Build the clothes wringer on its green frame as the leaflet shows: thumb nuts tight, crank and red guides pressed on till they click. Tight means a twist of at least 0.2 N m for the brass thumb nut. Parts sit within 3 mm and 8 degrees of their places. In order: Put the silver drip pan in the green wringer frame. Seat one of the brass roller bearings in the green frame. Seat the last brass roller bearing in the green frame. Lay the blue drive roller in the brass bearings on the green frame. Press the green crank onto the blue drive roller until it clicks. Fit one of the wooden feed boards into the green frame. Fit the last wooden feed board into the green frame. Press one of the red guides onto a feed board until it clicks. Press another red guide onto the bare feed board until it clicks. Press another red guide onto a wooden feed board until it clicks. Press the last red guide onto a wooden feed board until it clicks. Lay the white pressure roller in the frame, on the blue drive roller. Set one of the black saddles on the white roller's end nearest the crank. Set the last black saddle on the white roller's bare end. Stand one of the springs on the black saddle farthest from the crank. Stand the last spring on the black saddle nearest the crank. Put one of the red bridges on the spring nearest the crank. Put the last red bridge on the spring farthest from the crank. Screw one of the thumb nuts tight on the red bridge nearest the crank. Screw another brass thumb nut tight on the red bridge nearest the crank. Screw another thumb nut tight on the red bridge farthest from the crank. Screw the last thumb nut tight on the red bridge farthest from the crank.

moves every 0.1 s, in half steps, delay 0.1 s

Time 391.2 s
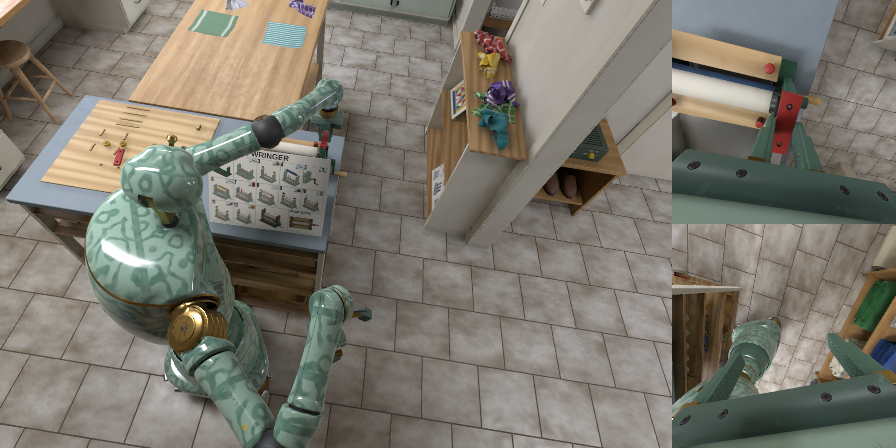C557 R515737326500600501538501407110e492704259 L514755513499600499599501486023e469694458

L500510498
L500510498
L500510500
L498510500
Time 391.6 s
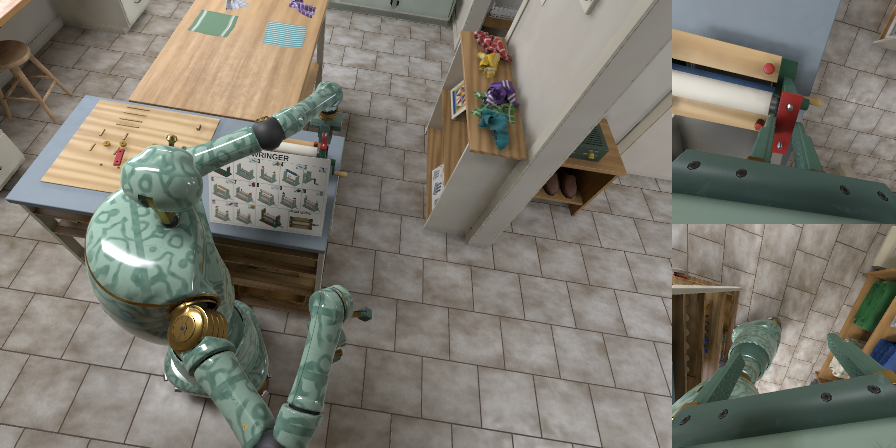C557 R515737326500600501538501407110e492704259 L514757513499600500599501486023e469695457

L498510500
L498510499
L498514500
L500500500500500500500
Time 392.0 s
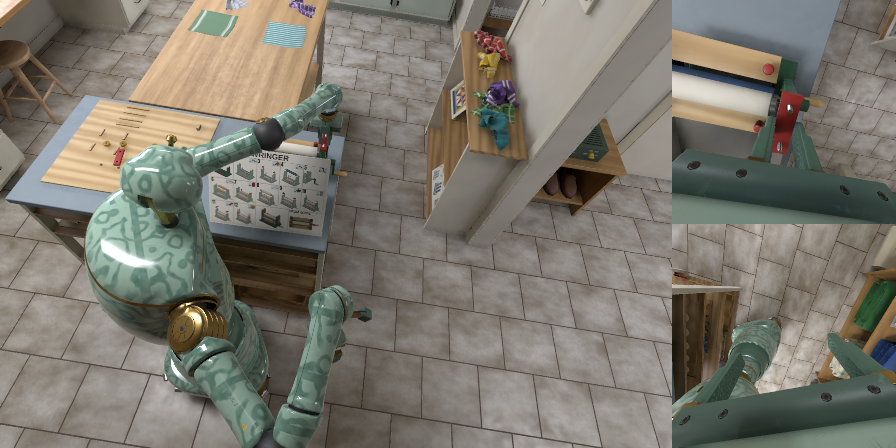C557 R515737326500600501538501407110e492704259 L514758513500600500599500486023e469696457

hold
hold
hold
L498500500
L498500500500500500511
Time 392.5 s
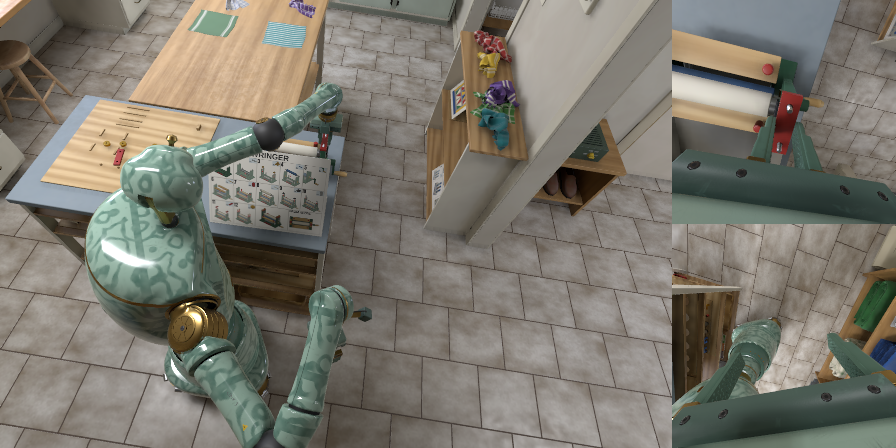C557 R515737326500600501538501407110e492704259 L514758513500600500599500486023e469696457

hold
hold
hold
L496482501
L491454504
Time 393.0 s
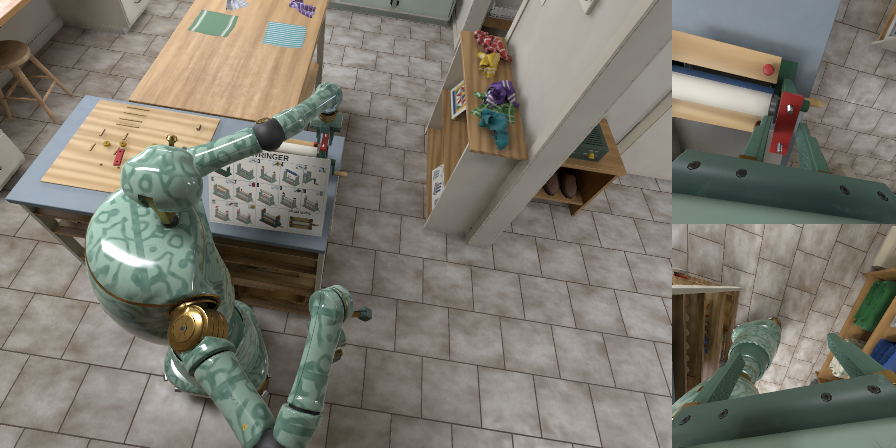C557 R515737326500600501538501407110e492704259 L514758513500600500599500486034e469696457

L464446521
L422462545500498500500
L393484562500496500500
L385502568498496500500e480478521
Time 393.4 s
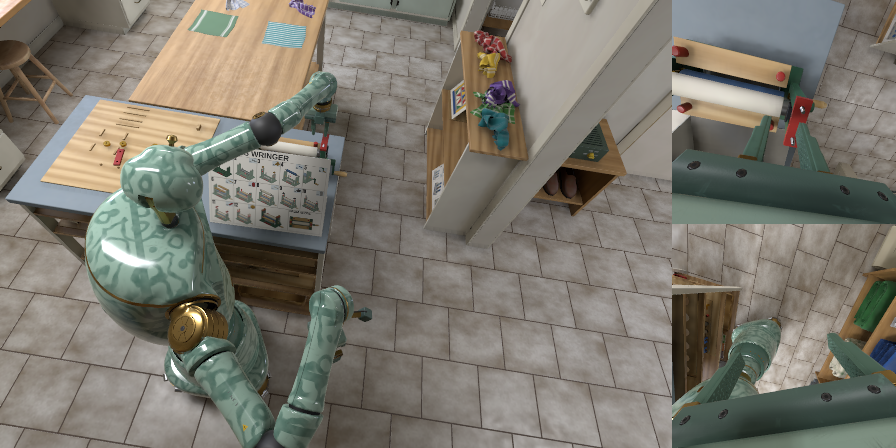C557 R515738326500600501538501407110e492704259 L503749520500600500599500487034e467689458

L385510568500496500500e480484536
L382516567500496502500e478492538
L382518565500496502500
L381520561
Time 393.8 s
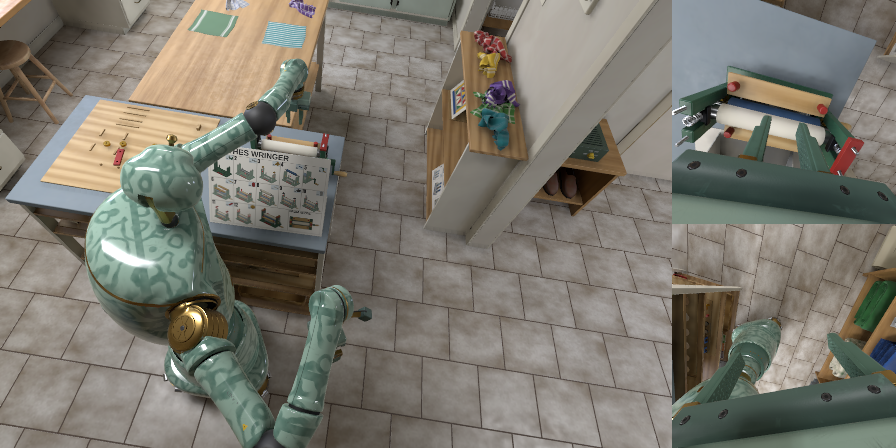C557 R515738326500600501538501407110e492704259 L479752534500600500599500489034e462686466

L378520558500496500500
L379520551
L375520546500496502500
L374520540500496502500e460504550
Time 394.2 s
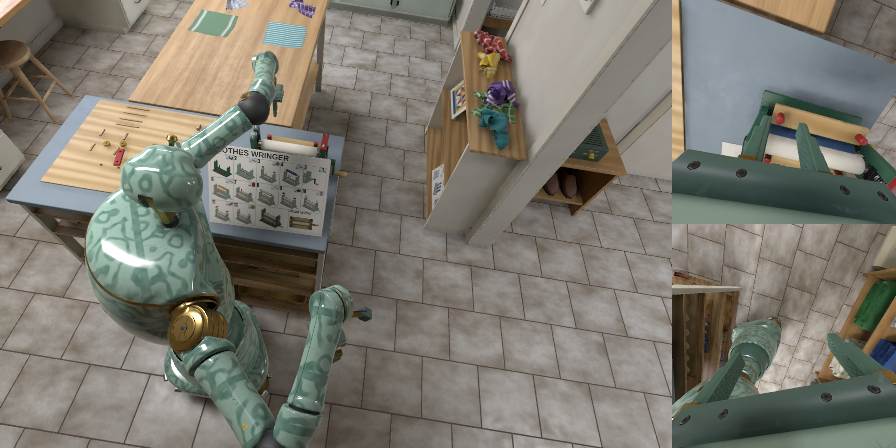C557 R515737326500600501538501407110e492704259 L454756546501600499600499492034e455688477

L370522533e458502547
L370522524502496500500
L369520519
L369520510500496502500
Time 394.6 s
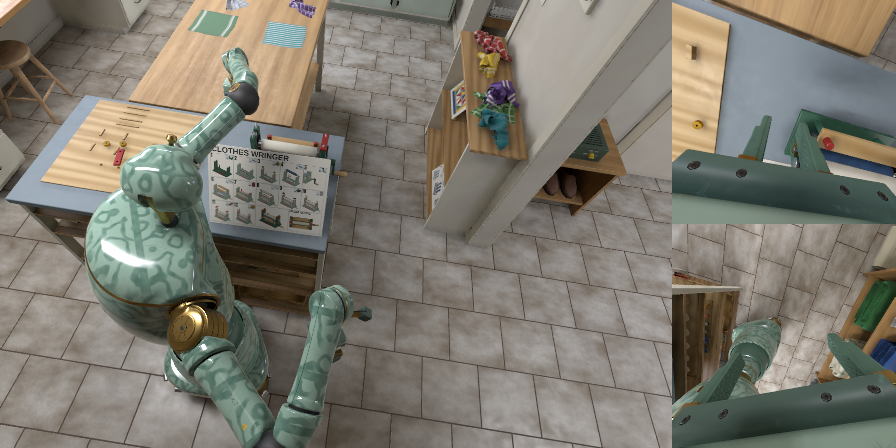C557 R515737326500600501538501407110e492704259 L426761553501600500600499495034e446689488

L369522502500496502500
L370522496500496502500e446510541
L368522488500496502500e441506538
L368522480500496500500
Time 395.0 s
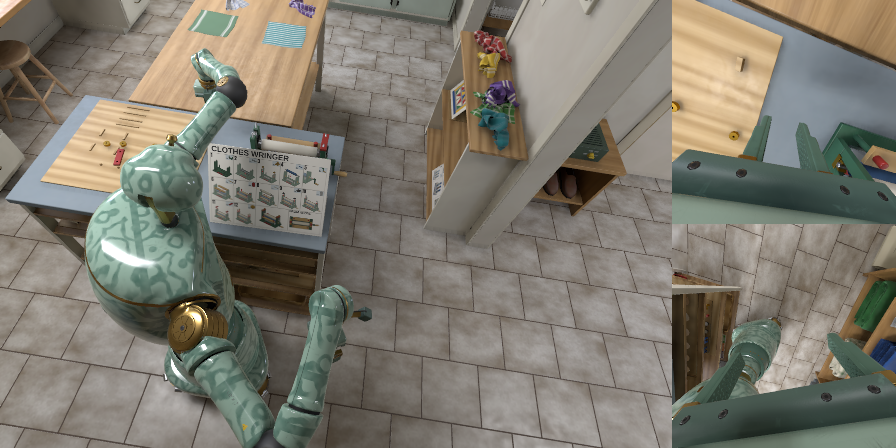C557 R515737326500600501538501407110e492704259 L402765554500600500600500497034e437691495

L372520471500496500500
L372520464500496502500
L375520458500496502500
L376520453
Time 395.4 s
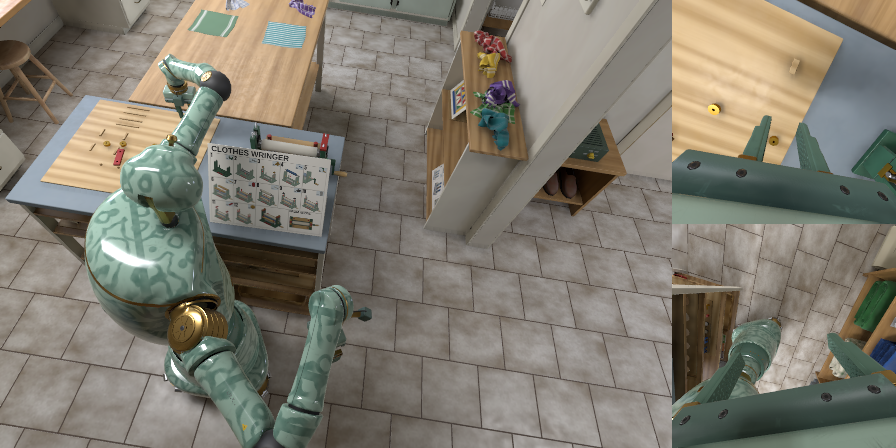C557 R515737326500600501538501407110e492704259 L371770548500600500600500500034e420694503

L378520446500496500500
L381520442500496500500
L384520437500496500500e421516514
L386520434500496502500e418520511
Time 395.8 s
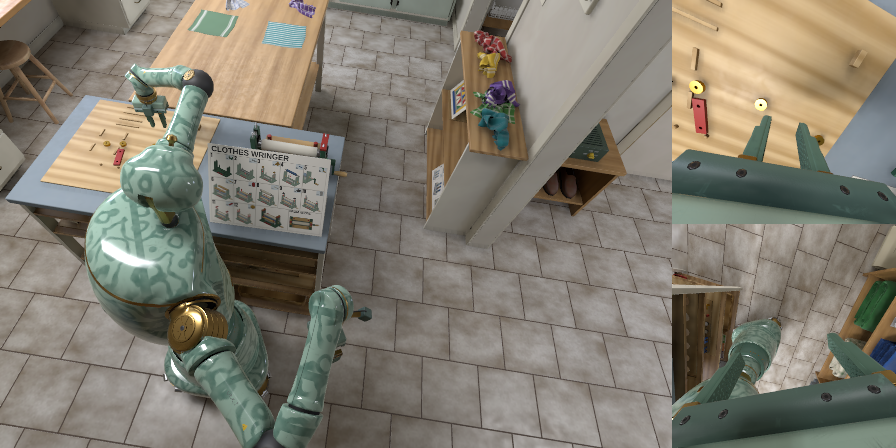C557 R515737326500600501538501407110e492704259 L348774538501600500600499502034e408697507

L386524434500496502500e413524506
L386528434500496502500
L398530442
L417530452500498500500
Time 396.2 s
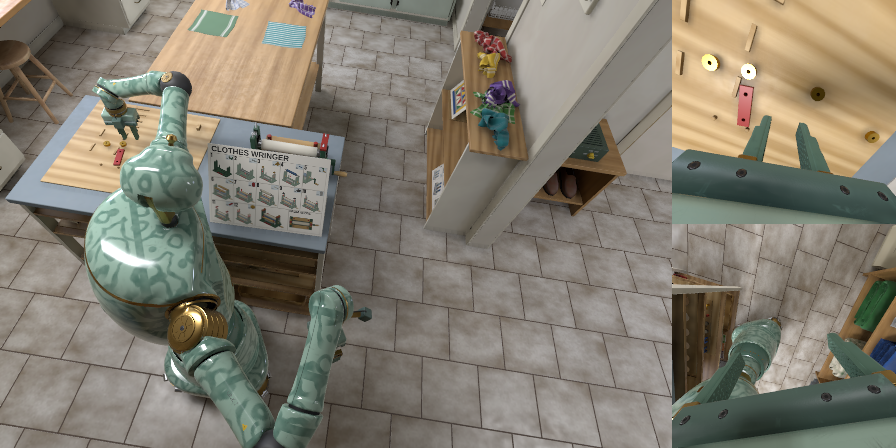C557 R515737326500600501538501407110e492704259 L320780523500600500600500505034e385704508

L441530467
L462526480500498502500
L481518490
L493508496
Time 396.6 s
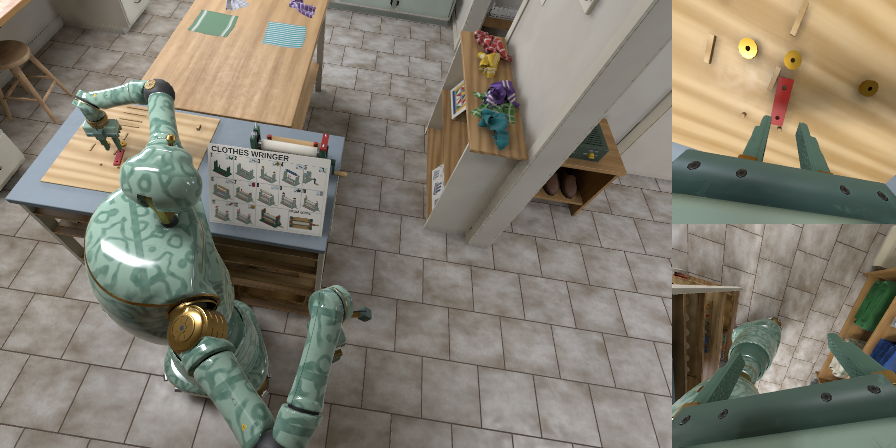C557 R515737326500600501538501407110e491704259 L309786517500600500600500506034e376709507

hold
hold
hold
hold
L500512500500500500506
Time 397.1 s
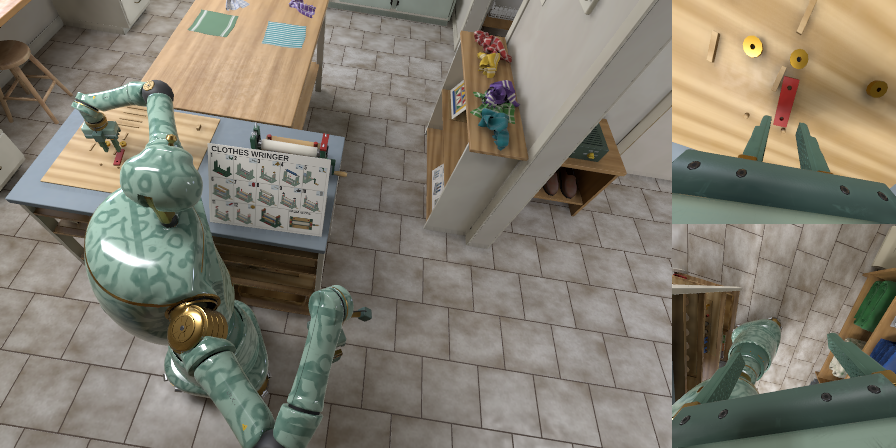C557 R515737326500600501538501407110e492704259 L309786516500600500600500506034e376709507

L500528500
L498542500
L498548500
L500540498
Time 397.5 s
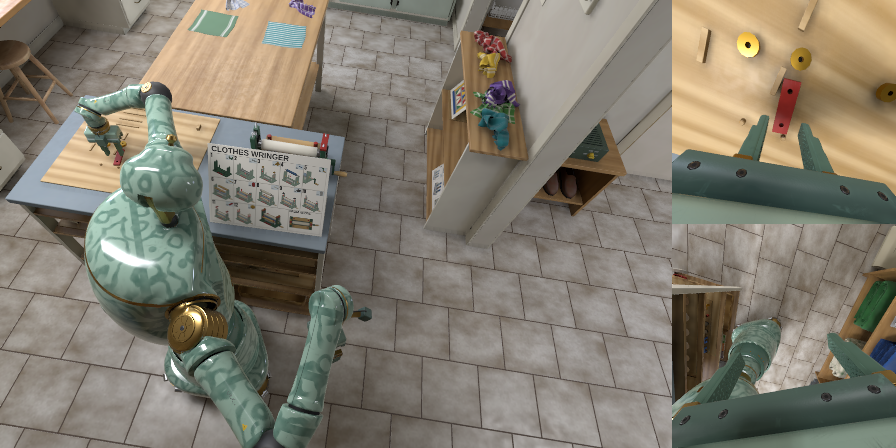C557 R515737326500600501538501407110e492704259 L308793517500600500600500506040e375710506

L502530500
L500520500
L500512500
L500506500
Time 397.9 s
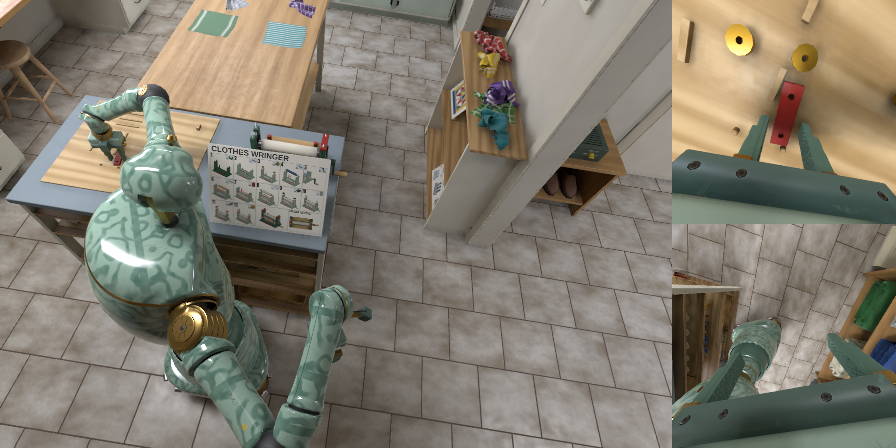C557 R515737326500600501538501407110e492704259 L308799517500600500600500506040e372712506

hold
hold
hold
L500498500500500500460
hold
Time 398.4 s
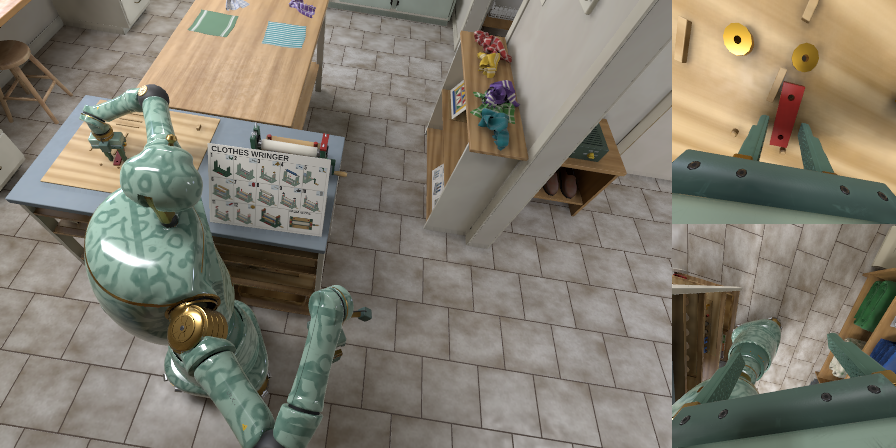C557 R515737326500600501538501407110e492704259 L309800517500600500600500506040e372712505

hold
hold
L502484500
L510456500
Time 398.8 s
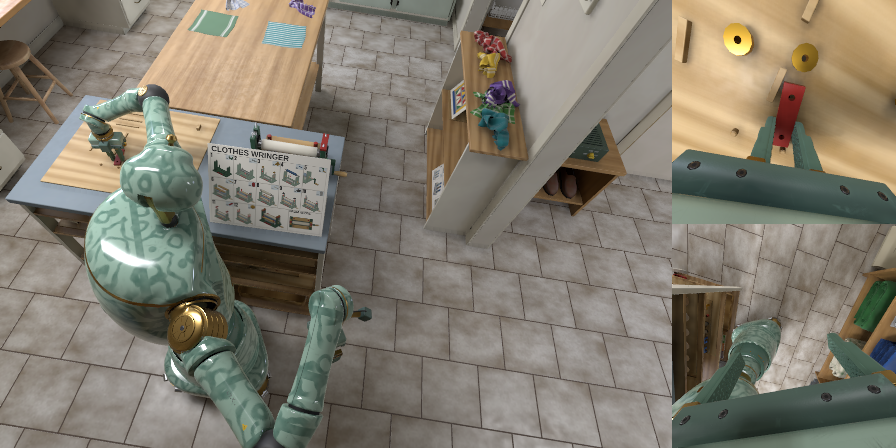C557 R515737326500600501538501407110e492704259 L309799517500600500600500506023e372712505

L535436500500502500500
L574432501500504500500
L603438502500504498500
L614444504498506499500
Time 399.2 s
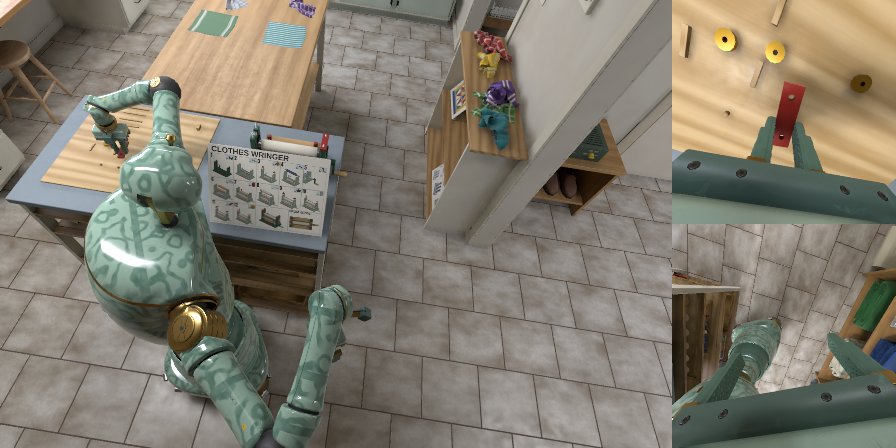C557 R515737326500600501538501407110e492704259 L319787517499600501600501504023e383706508

L618450503498506499500
L618454503500506498500
L620456503500504498500
L620456503498504499500
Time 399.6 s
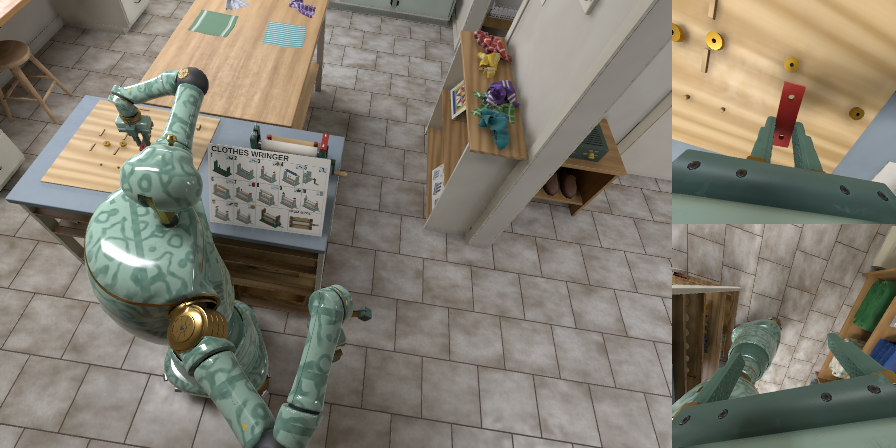C557 R515737326500600501538501407110e492704259 L347775518499600501600501500023e413692505

L620456503498506499500
L620458503500506498500
L620458503500506498500
L620458505498506499500
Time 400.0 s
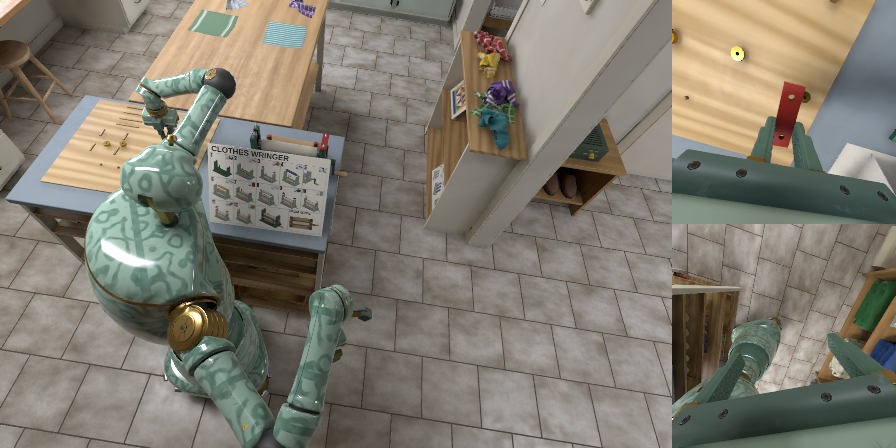C557 R515737326500600501538501407110e492704259 L370767518499600501600501497023e430687497

L622460504498506499500
L620460505
L620460505500504498500
L620462505500506498500e552474416
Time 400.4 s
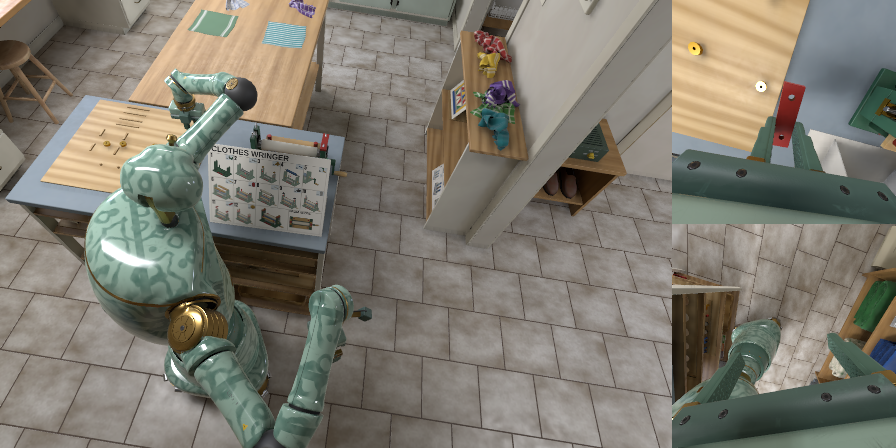C557 R515737326500600501538501407110e492704259 L395759519499600500600501494023e449681481

L622462504500506498500e542478418
L623462506500506498500e535484424
L623466506500506500500e529488430
L623468506500506500500
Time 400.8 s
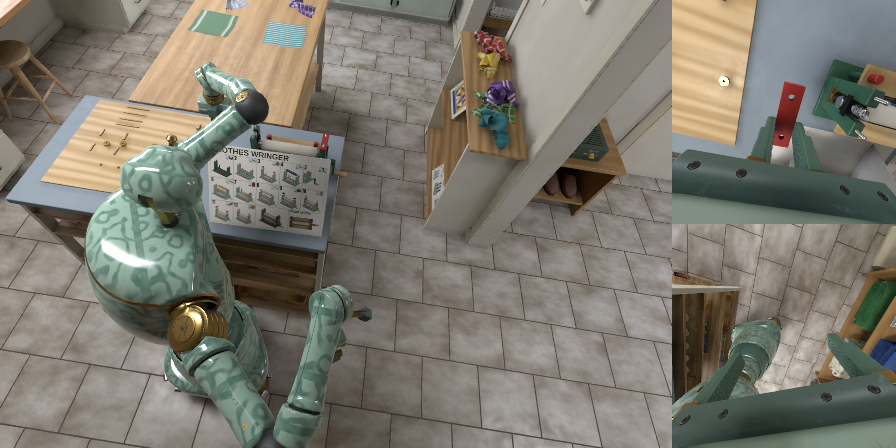C557 R515737326500600501538501407110e492704259 L424750520499600500599501489023e460677460

L614476504
L597486504500504498500
L571500504
L542510503500502498500
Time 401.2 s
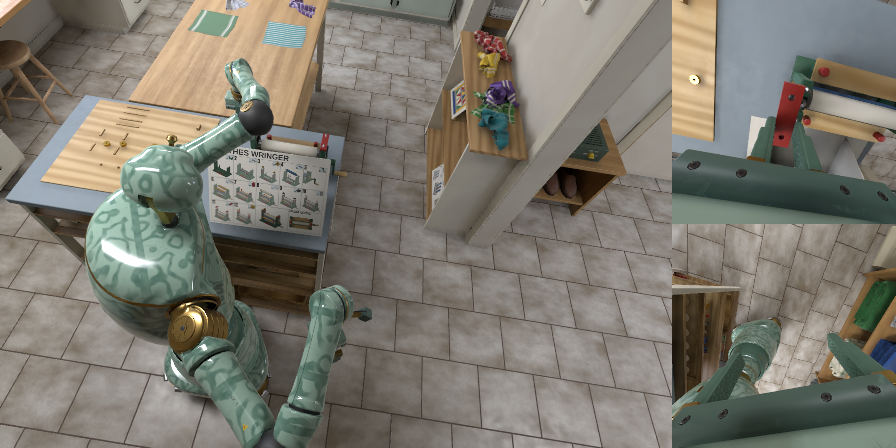C557 R515738326500600501538501407110e492704259 L443747520499600500599501486023e463677453

L519512502
hold
L500502500
hold
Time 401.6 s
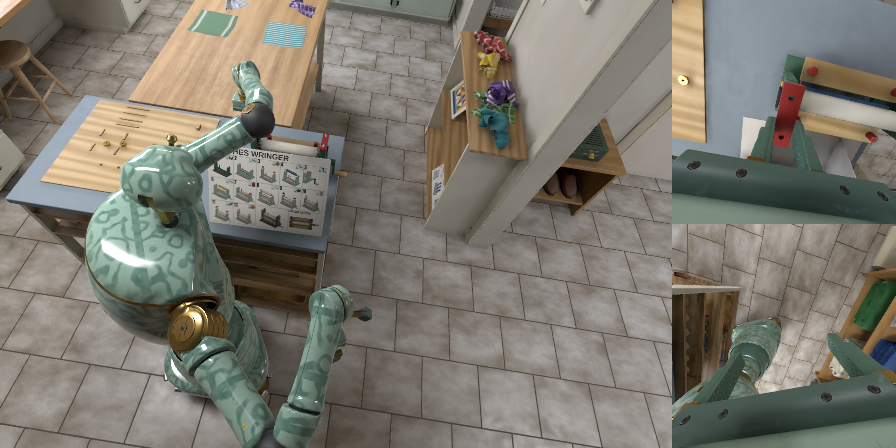C557 R515737326500600501538501407110e492704259 L447749520500600500599500486023e464679452

hold
L499504502
L499508504
L500508502500502498500
L500504500
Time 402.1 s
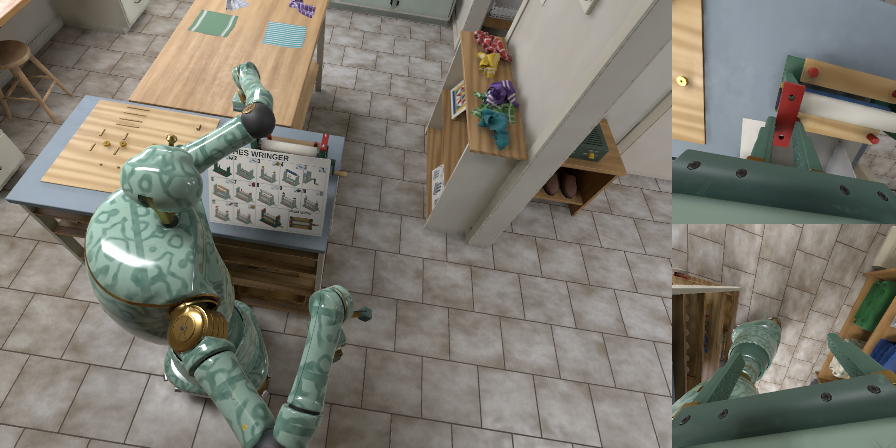C557 R515737326500600501538501407110e492704259 L447750521500600499599500486023e464679453

L500500500500500500500
hold
hold
hold
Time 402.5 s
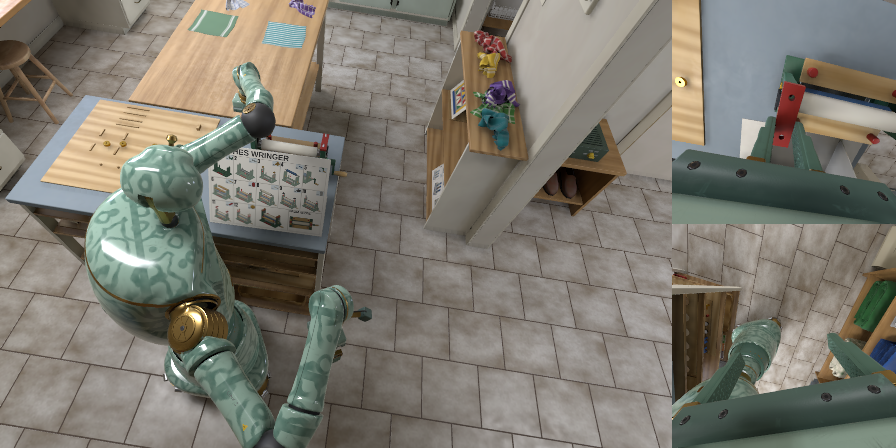C557 R515737326500600501538501407110e492704259 L447751521500600499599500485023e464679453

L498500499
L498502499
L498504499498500500500
L500508498
L500510500
L498510500
